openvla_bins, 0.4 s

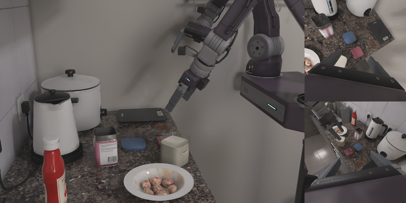R 143 -194 1362, -46 81 -36, -88 -38 27, 110. L 90 1 1140, -40 68 62, 57 -34 75, 100. Camera 539, 0 -95 -30

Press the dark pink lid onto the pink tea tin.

128 128 128 128 128 128 255 118 151 178 118 78 105 232
